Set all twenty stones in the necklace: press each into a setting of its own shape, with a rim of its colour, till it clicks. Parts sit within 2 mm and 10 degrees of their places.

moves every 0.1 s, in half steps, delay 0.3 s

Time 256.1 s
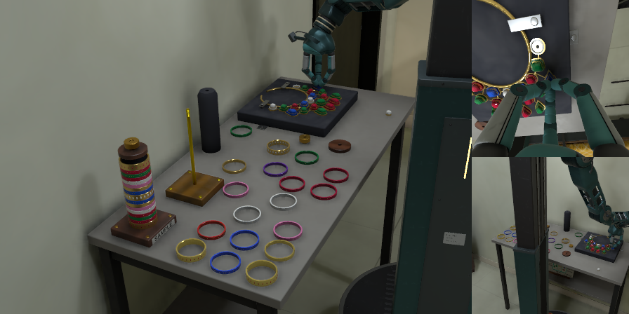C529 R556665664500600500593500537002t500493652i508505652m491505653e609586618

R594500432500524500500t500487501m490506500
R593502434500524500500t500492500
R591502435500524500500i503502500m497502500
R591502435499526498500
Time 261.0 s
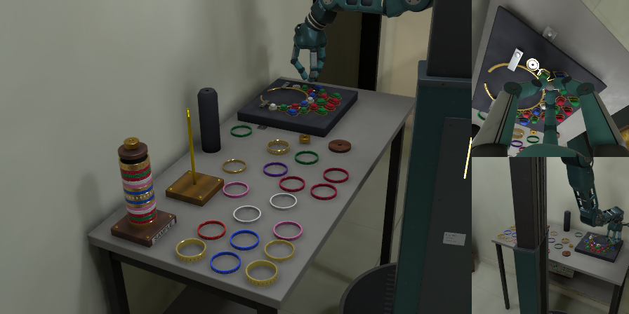C529 R544662666501600499590499456011t500486652i512507652m488507652e603585615

hold
hold
hold
hold
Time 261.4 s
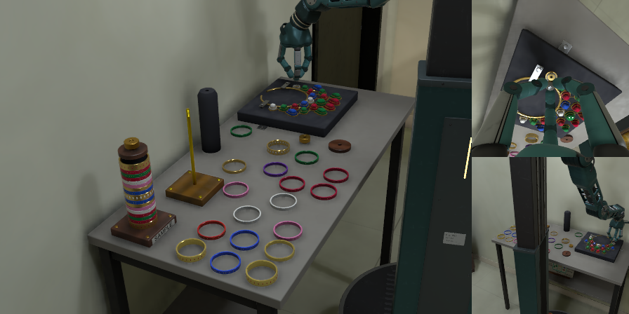C529 R539663669500600500588500452011t500486652i512507652m488507652e599582617

R502516499498500501500
R503528501
R503528501
R500522500
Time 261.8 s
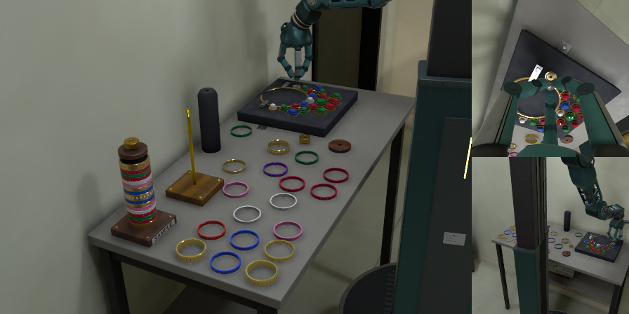C529 R539663669500600500588500452011t500486652i512507652m488507652e599582617

R500518500
R500510500
R502506499
hold
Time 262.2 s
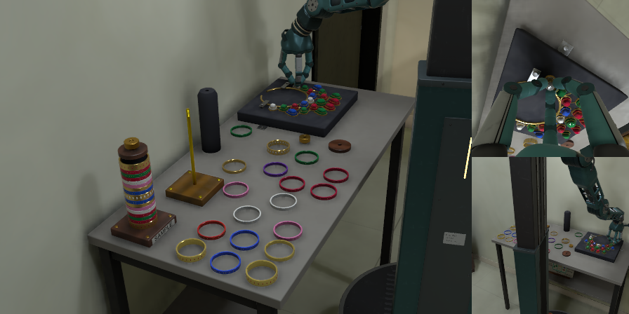C529 R540669669500600500587500452011t500486652i512507652m488507652e596580620

hold
R500502500499498498500t500504499i494497497m505497498
Rt500501500i498499499m502499499
Rt500499500i501500500m499500500
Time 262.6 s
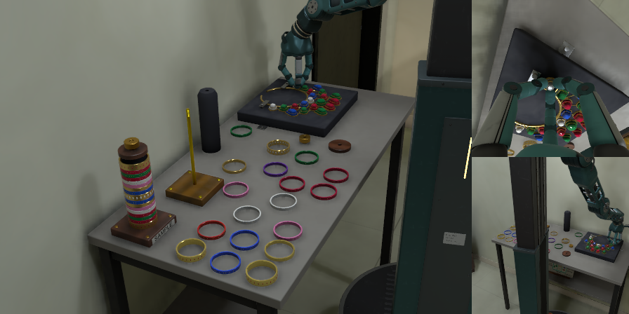C529 R540670669499600500587500452011t500486652i512507652m488507652e596579620

Ri501501500m499501500
Rt500498499i502501500m498501500
Rt500498500
R500496500t500498500m497502501
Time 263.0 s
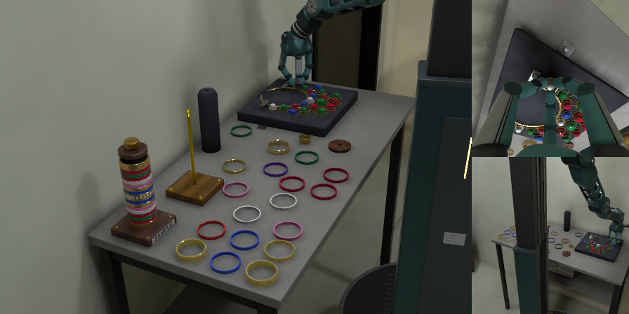C529 R539670669500600499588500452013t500485652i513507652m487507652e596579621

R500490500t500499500
hold
Ri502501500
R502500499t500499500
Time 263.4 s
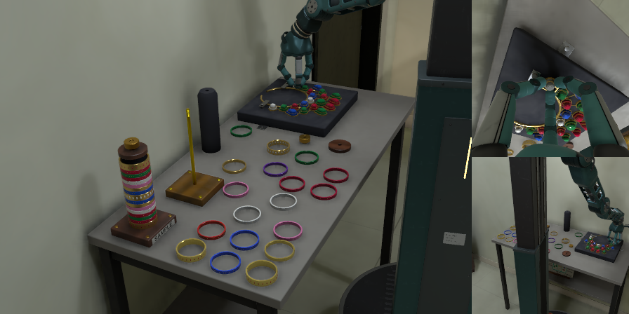C529 R540669669500600499588500452017t500482652i514508652m486508652e596580620

hold
hold
hold
R499490498t500504500i496498500m504498500
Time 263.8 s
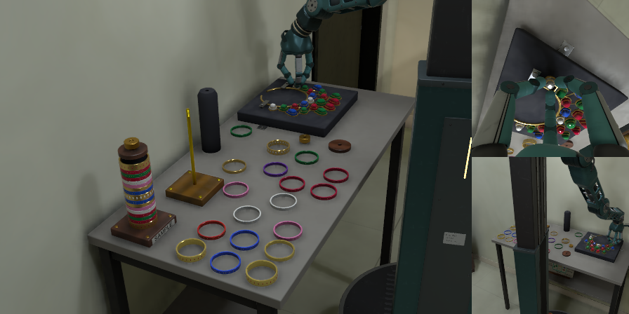C529 R540669669500600499588500452020t500482652i516509652m484509652e597580620

R499482498
R500486500i496497500m504498500
Rt500504501i496497500m504498500
Ri496497500m504498500
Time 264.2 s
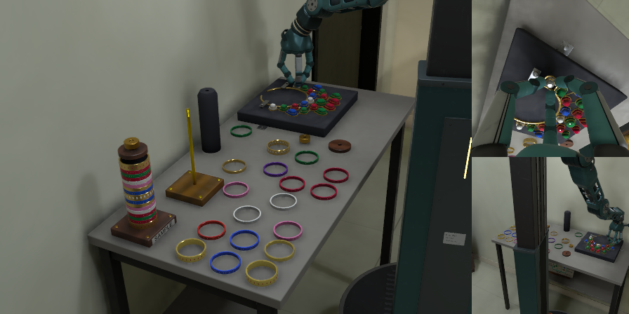C529 R540667669500600499588500452015t500484652i514508653m487508652e598581619

Rt500504500i495497500m504498500
R500502500t500506500i495497500m504498500
R502504499i495497500m504498500
R502512496t500505500m504497500
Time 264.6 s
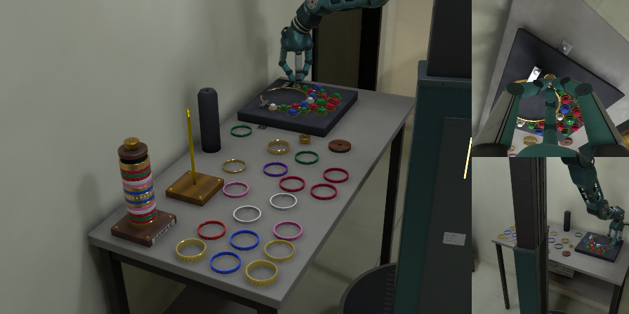C529 R540666669500600499588500452005t500488653i509505653m491505652e598581619

R504520495t500504498i495497497m505497498
R505526494t500507496i490494494m509495495
R509534492
R510538490t500507497i489494494m510494494
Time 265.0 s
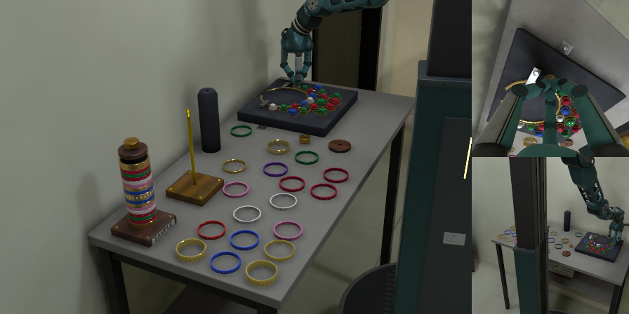C529 R540667669500600500588500452000t500492653i507504654m492504654e597581619

R512542489t500508496i488493493m511493493
Rt500509496i487492493m512493493
Ri486492491m514492492
Rt500510495i485491491m515491491
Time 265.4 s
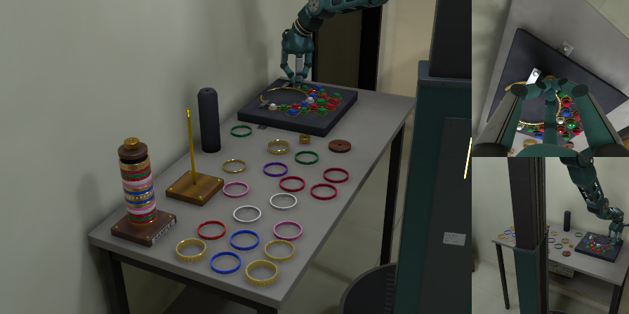C529 R540668669498600501588502452000t500493652i507504653m492505653e596579620

Rt500511495i484490490m516491491
R510536490
R505510494t500502497i493496494m507496494
R499480498t500485500i510506499m490506499
R498454501t500474501i522513500m478513500
R500434500t500475501i524514501m477513501
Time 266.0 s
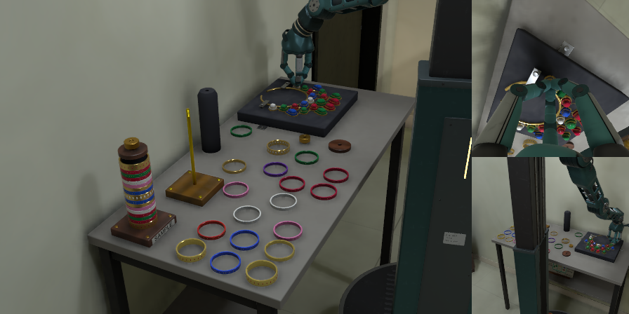C529 R540668669498600501588502452000t500492652i507504653m492505653e597581620

R512424489m485509501
R521422481i507504500
R538444467
R551472455
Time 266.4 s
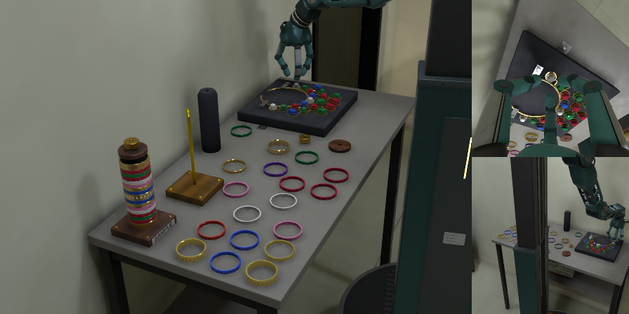C529 R540658669500600499588500452046t500467653i527515652m473515652e602585615

R551492455
R543498463
R524500479
hold
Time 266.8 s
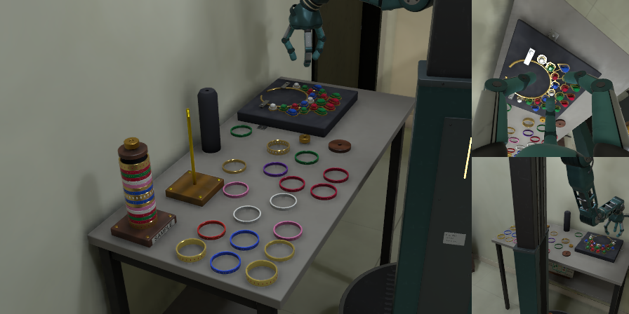C529 R548648661500600500588500452054t500464652i531518653m470518653e612591605

hold
hold
hold
hold
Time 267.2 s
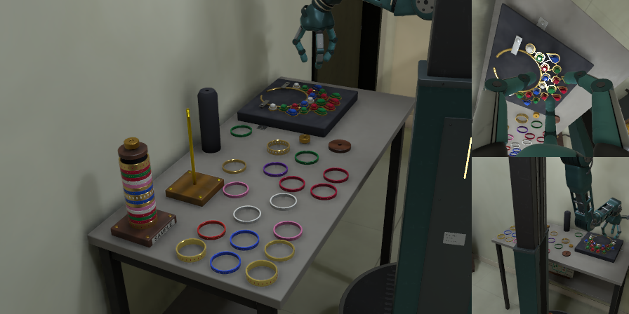C529 R552648657500600500588500452054t500464652i531518653m470518653e614593603

hold
hold
R500500500
hold
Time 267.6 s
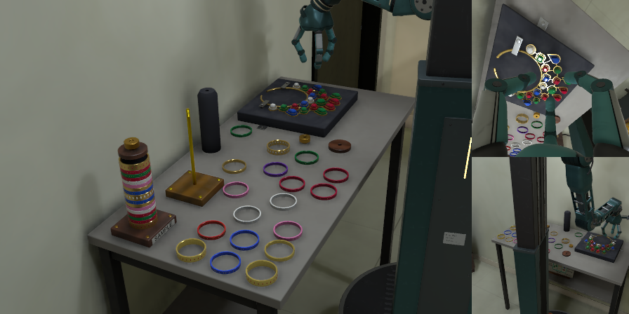C529 R552648658500600499588500452054t500464652i531518653m470518653e614592603

hold
hold
hold
hold
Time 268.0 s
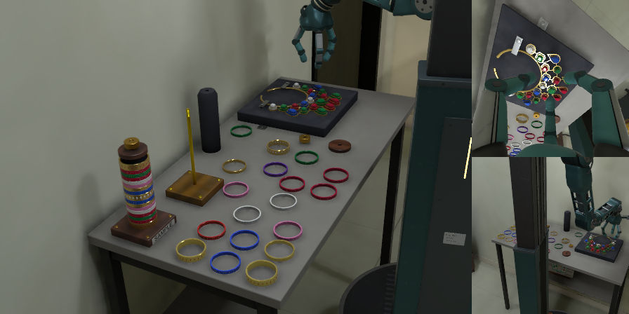C529 R552648658500600499588500452054t500464652i531518653m470518653e614592603

hold
hold
hold
hold
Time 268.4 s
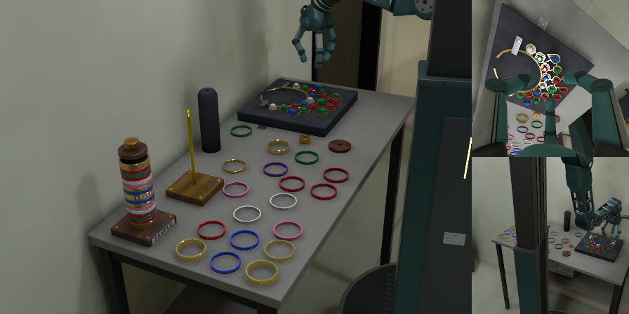C529 R552648658500600499588500452054t500464652i531518653m470518653e614592603

hold
hold
hold
hold
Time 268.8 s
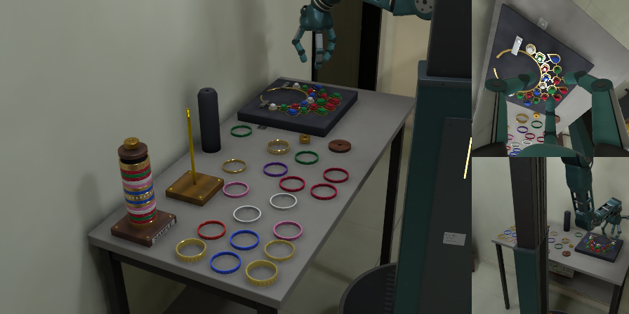C529 R552648658500600499588500452054t500464652i531518653m470518653e614592603

done
